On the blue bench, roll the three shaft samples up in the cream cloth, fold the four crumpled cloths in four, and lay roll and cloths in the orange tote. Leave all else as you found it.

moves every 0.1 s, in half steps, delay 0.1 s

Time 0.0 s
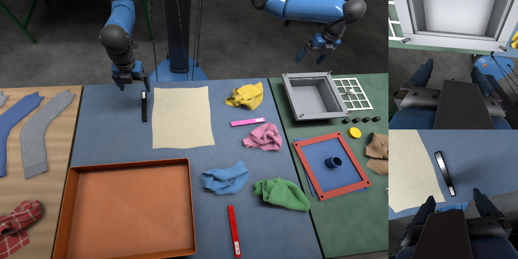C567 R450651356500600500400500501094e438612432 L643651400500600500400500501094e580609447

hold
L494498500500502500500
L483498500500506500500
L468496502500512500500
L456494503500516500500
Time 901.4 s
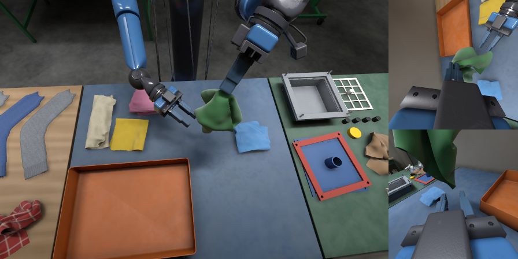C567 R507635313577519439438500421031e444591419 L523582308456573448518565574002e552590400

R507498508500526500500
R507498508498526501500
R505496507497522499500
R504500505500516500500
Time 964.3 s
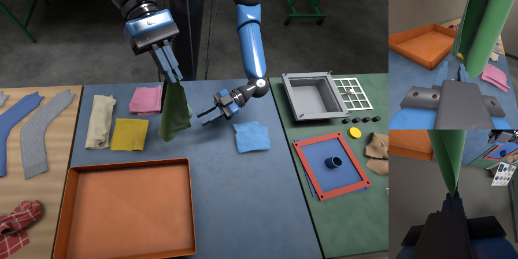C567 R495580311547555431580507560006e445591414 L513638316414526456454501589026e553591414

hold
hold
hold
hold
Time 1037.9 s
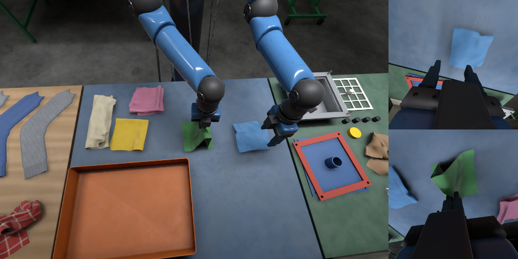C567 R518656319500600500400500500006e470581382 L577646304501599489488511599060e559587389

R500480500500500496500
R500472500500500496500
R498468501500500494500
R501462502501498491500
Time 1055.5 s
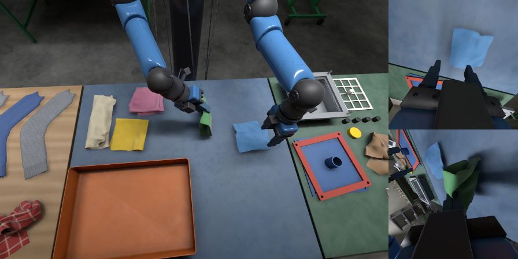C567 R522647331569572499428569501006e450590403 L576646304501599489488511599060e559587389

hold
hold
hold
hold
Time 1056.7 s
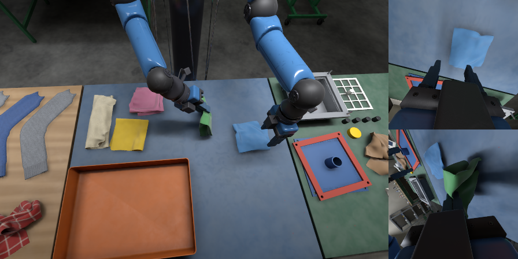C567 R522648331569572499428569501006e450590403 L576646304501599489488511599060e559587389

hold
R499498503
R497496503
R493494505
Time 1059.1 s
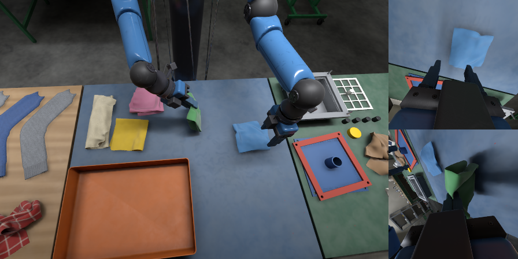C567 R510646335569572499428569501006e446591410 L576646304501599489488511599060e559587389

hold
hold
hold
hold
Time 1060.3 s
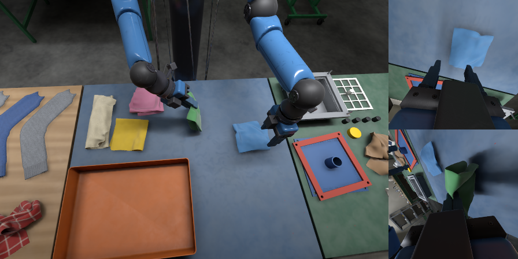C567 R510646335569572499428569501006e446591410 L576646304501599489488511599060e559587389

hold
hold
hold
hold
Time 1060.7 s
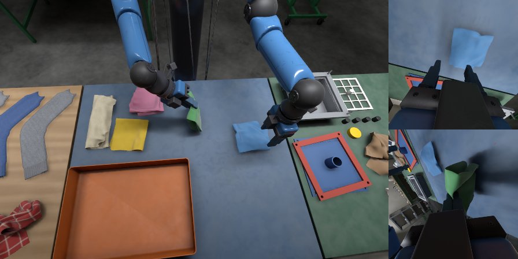C567 R510646334569572499428569501006e446591410 L576646304501599489488511599060e559587389

hold
hold
hold
hold
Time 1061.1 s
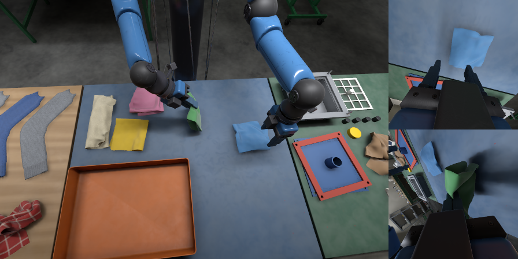C567 R510646335569572499428569501006e446591410 L576646304501599489488511599060e559587389

hold
hold
hold
hold
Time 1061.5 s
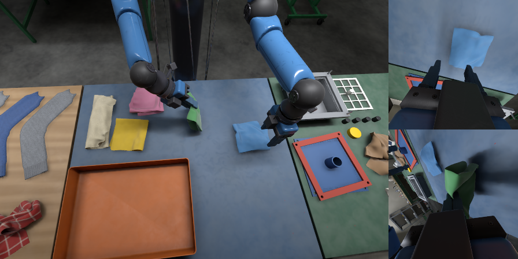C567 R510646334569572499428569501006e446591410 L576646304501599489488511599060e559587389

hold
hold
hold
hold
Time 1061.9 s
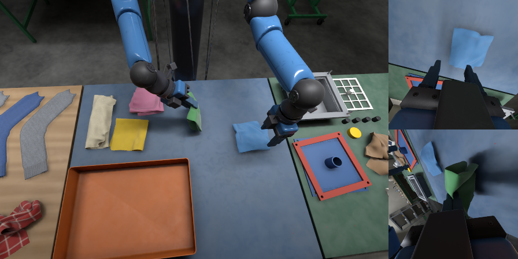C567 R510646334569572499428569501006e446591410 L576646304501599489488511599060e559587389

hold
hold
hold
hold
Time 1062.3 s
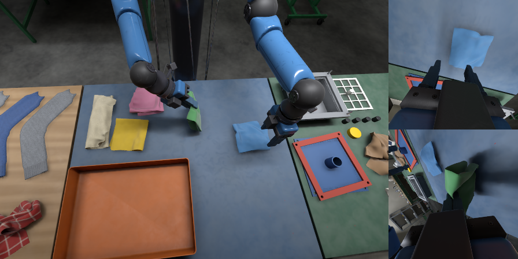C567 R510646334569572499428569501006e446591410 L576646304501599489488511599060e559587389

hold
hold
hold
hold
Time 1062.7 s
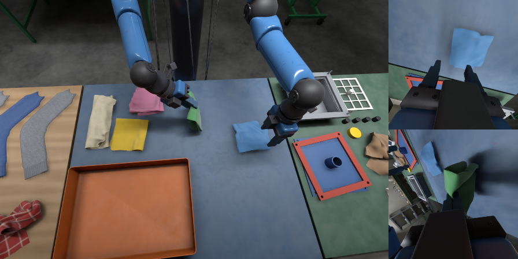C567 R510646334569572499428569501006e446591410 L576646304501599489488511599060e559587389

hold
hold
hold
hold
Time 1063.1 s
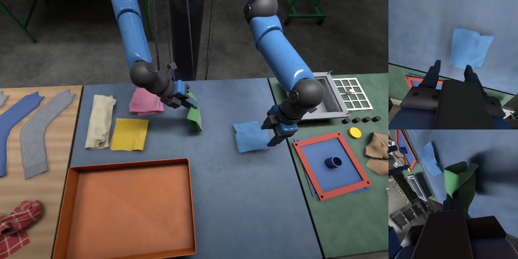C567 R510646334569572499428569501006e446591410 L576646304501599489488511599060e559587389

hold
hold
hold
hold
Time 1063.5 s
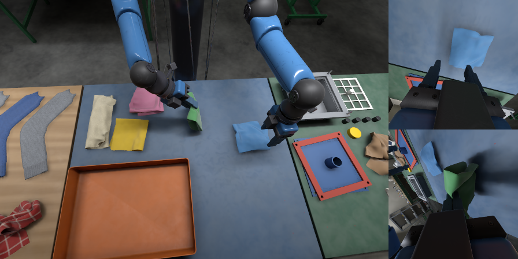C567 R510646334569572499428569501006e446591410 L576646304501599489488511599060e559587389

hold
hold
hold
hold
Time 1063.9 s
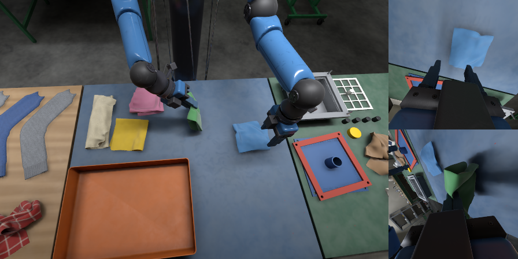C567 R510646334569572499428569501006e446591410 L576646304501599489488511599060e559587389

hold
hold
hold
hold
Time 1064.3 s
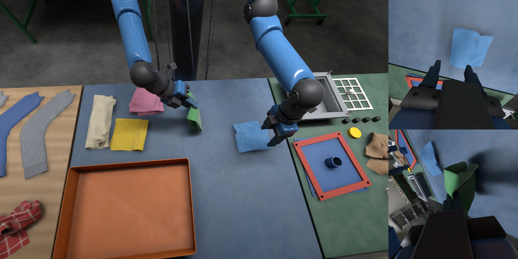C567 R510646334569572499428569501006e446591410 L576646304501599489488511599060e559587389

hold
hold
hold
hold
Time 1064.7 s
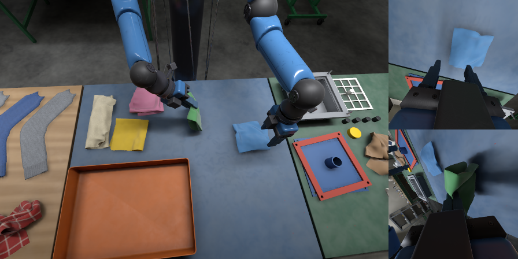C567 R510646334569572499428569501006e446591410 L576646304501599489488511599060e559587389

hold
hold
hold
hold
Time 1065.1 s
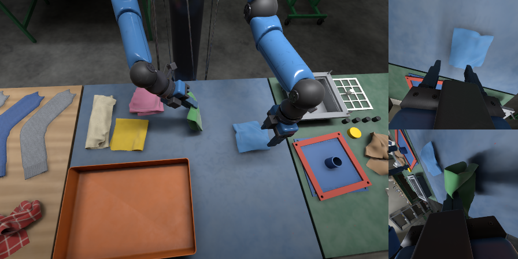C567 R510646334569572499428569501006e446591410 L576646304501599489488511599060e559587389

hold
hold
hold
hold
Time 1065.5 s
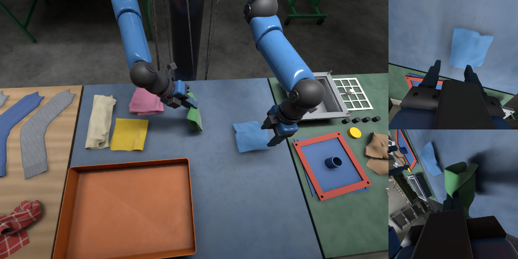C567 R510646334569572499428569501006e446591410 L576646304501599489488511599060e559587389

hold
hold
hold
hold
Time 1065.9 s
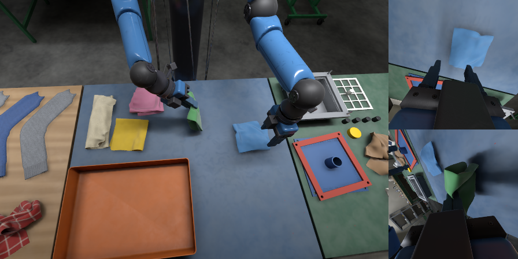C567 R510646335569572499428569501006e446591410 L576646304501599489488511599060e559587389

hold
hold
hold
hold
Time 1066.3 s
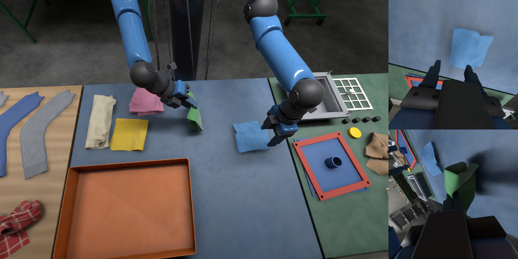C567 R510646334569572499428569501006e446591410 L576646304501599489488511599060e559587389

hold
hold
hold
hold
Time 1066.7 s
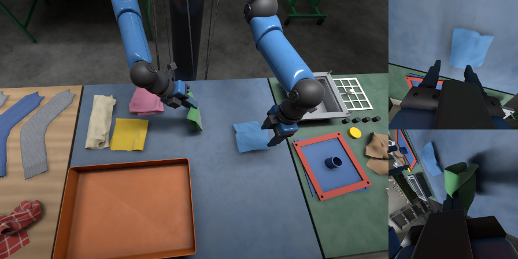C567 R510646334569572499428569501006e446591410 L576646304501599489488511599060e559587389

hold
hold
hold
hold
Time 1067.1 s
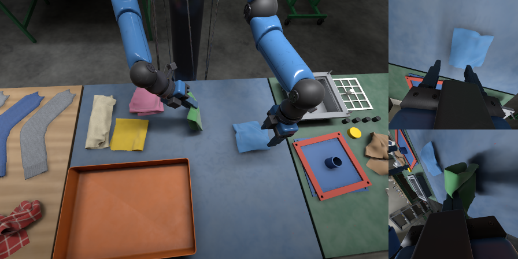C567 R510646334569572499428569501006e446591410 L576646304501599489488511599060e559587389

hold
hold
hold
hold
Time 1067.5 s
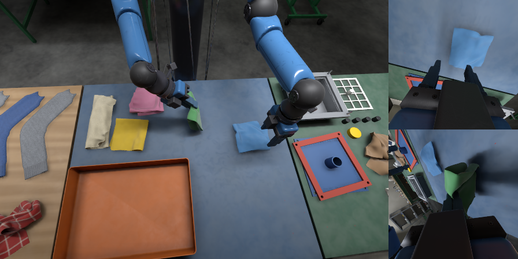C567 R510646334569572499428569501006e446591410 L576646304501599489488511599060e559587389

hold
hold
hold
R500496500
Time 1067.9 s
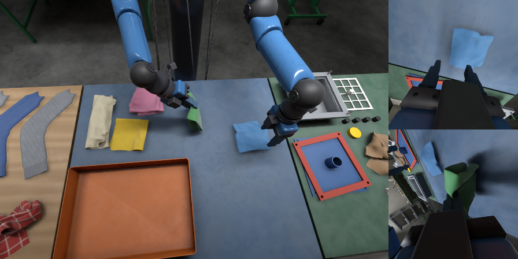C567 R510646335569572499428569501006e446591410 L576646304501599489488511599060e559587389

R502494499499500503500
R504488499500500506500
R506484498499500509500
R509478494500500511500
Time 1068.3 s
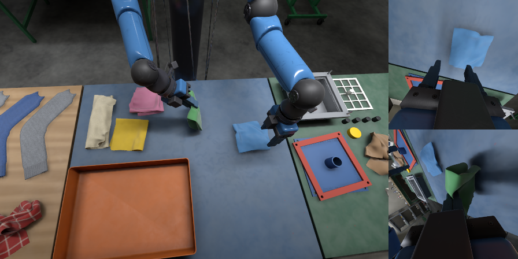C567 R511644334567574499426567501006e447591410 L576646304501599489488511599060e559587389

R510476494501500514500
R513476490501500519500
R517478489500500522500
R520484490500500522500
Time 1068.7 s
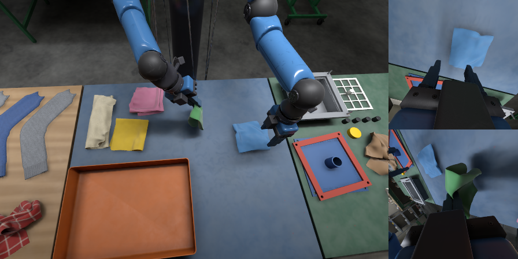C567 R513640332557582499418557501006e448591407 L576646304501599489488511599060e559587389

R522488489500500522500
R522492489500500522500
R521494487501500523500
R522494489501500523500
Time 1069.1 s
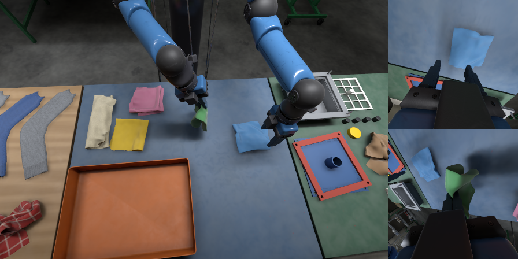C567 R518637330541591499409541501006e454589399 L576646304501599489488511599060e559587389

R522492489500500522500
R522494489500500522500
R521494487500500522500
R522496489501500523500
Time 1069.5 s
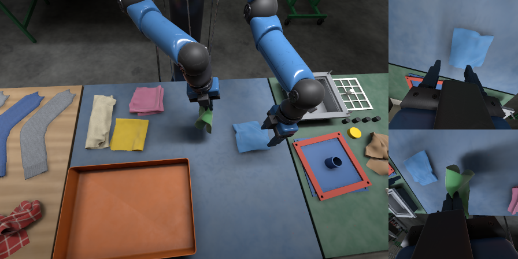C567 R523636327525597499403525501006e462587392 L576646304501599489488511599060e559587389

R522498489501500523500
R522500489500500522500
R522500489500500522500
R522500489501500523500
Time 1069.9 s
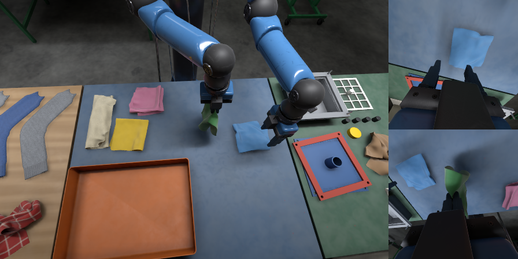C567 R527636325510599500401510501006e468583386 L576646304501599489488511599060e559587389

R522500489500500522500
R520500490499500520500
R518500491500500517500
R514500492499500513500
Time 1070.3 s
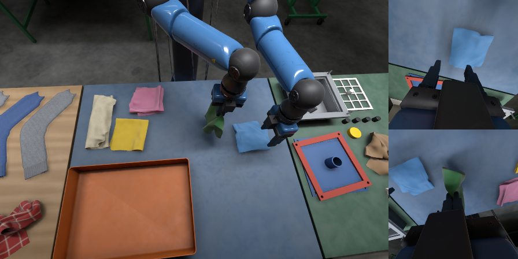C567 R532636322494600500400494502006e478578380 L577646304501599489488511599060e559587389

R509500496500500511500
R506498498501500508500
R504498499500500504500
hold
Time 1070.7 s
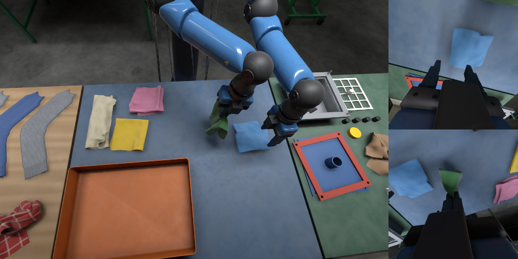C567 R534636321487599500401487501006e484573377 L577646304501599489488511599060e559587389

hold
R500500500
hold
hold
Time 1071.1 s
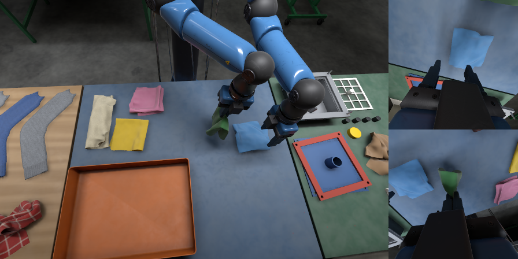C567 R534636321486599500401486502006e485573376 L576646304501599489488511599060e559587389

hold
hold
hold
hold
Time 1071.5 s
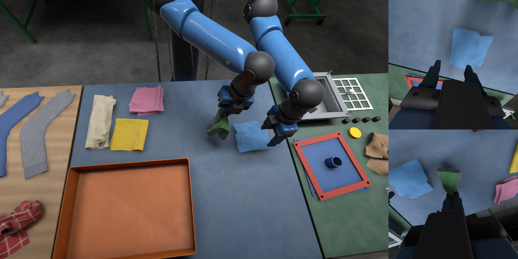C567 R534636321486599500401486502006e485573376 L576646304501599489488511599060e559587389

hold
hold
hold
hold
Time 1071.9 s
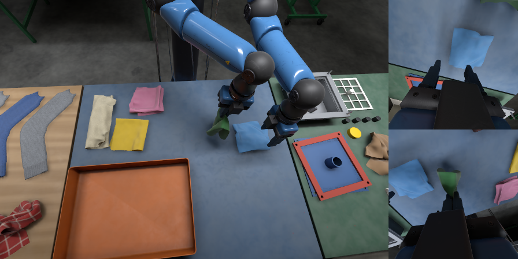C567 R534636321486599500401486501006e485573376 L576646304501599489488511599060e559587389

hold
hold
hold
hold
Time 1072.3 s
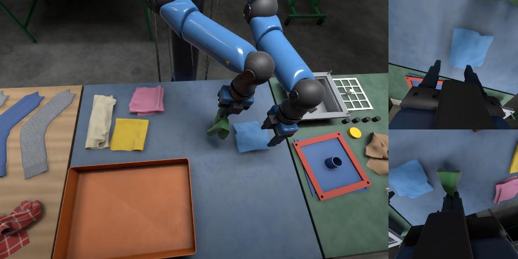C567 R534636321486599500401486501006e485573376 L576646304501599489488511599060e559587389

hold
hold
hold
hold
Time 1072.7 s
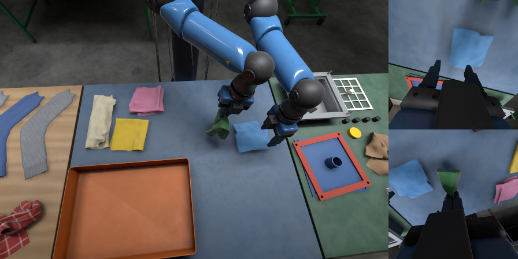C567 R534636321486599500401486501006e485573376 L576646304501599489488511599060e559587389

hold
hold
hold
hold
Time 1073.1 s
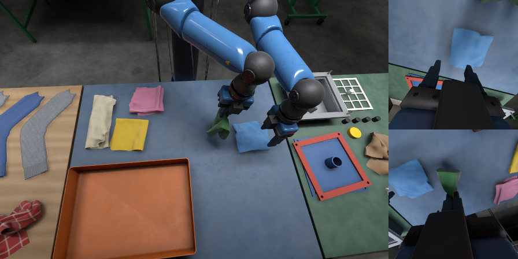C567 R534636321486599500401486502006e485573376 L576646304501599489488511599060e559587389

hold
hold
hold
hold
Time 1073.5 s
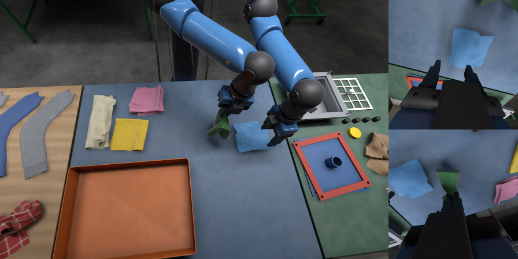C567 R534636321486599500401486502005e485573376 L576646304501599489488511599060e559587389

hold
hold
hold
hold
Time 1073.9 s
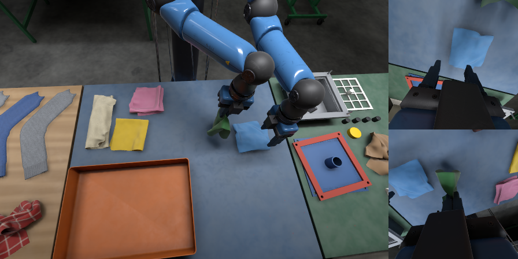C567 R534636321486599500401486501006e485573376 L576646304501599489488511599060e559587389

hold
hold
hold
hold
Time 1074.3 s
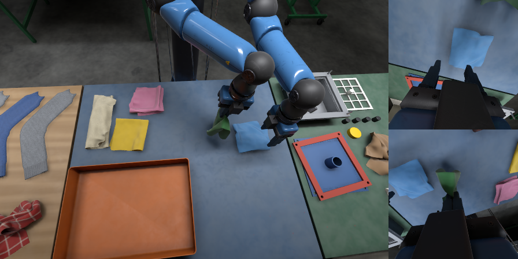C567 R534636321486599500401486501006e485573376 L576646304501599489488511599060e559587389

hold
hold
hold
hold
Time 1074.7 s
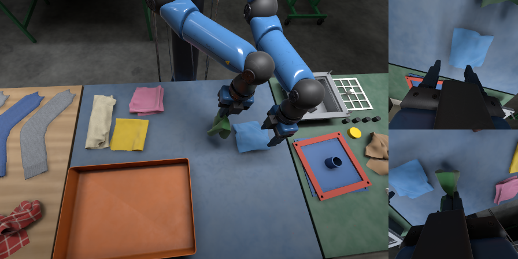C567 R534636321486599500401486501006e485573376 L576646304501599489488511599060e559587389

hold
hold
hold
hold
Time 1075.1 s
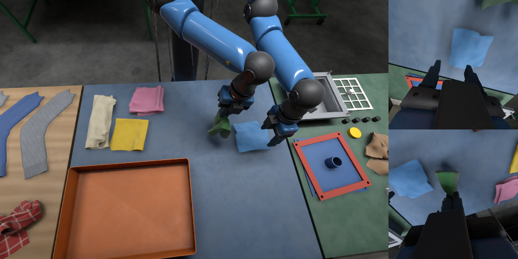C567 R534636321486599500401486502006e485573376 L576646304501599489488511599060e559587389

hold
hold
hold
hold
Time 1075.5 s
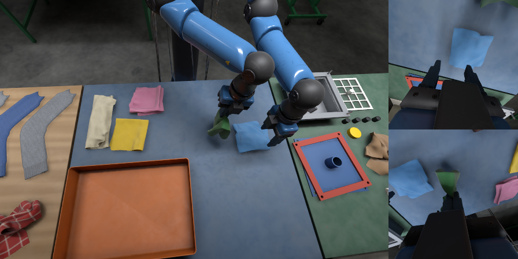C567 R534636321486599500401486501006e485573376 L576646304501599489488511599060e559587389

hold
hold
hold
hold
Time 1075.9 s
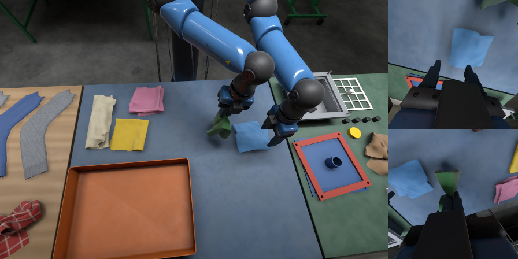C567 R534636321486599500401486502006e485573376 L576646304501599489488511599060e559587389

hold
hold
hold
hold
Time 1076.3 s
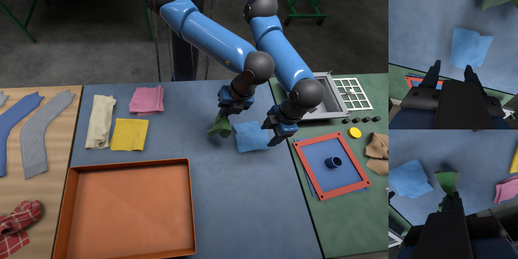C567 R534636321487599500401487502006e484573376 L576646304501599489488511599060e559587389

hold
hold
hold
hold
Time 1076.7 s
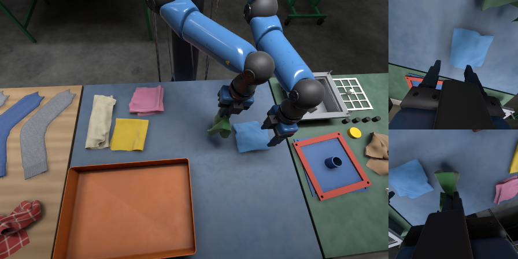C567 R534636321486599500401486502006e485573376 L576646304501599489488511599060e559587389

hold
hold
hold
hold
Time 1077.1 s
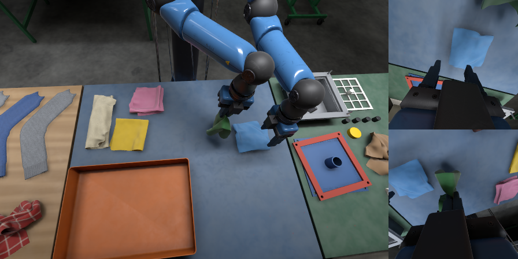C567 R534636321486599500401486501006e485573376 L576646304501599489488511599060e559587389

hold
hold
hold
hold
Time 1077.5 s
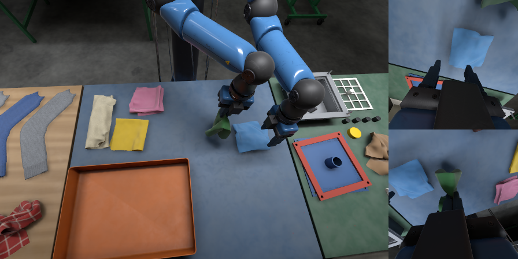C567 R534636321487599500401487502006e485573376 L576646304501599489488511599060e559587389

hold
hold
hold
hold
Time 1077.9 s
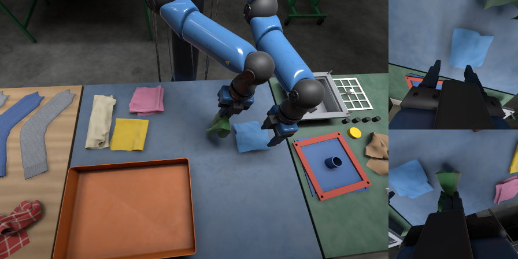C567 R534636321486599500401486502006e485573376 L576646304501599489488511599060e559587389

R499500503501500502500
hold
hold
hold
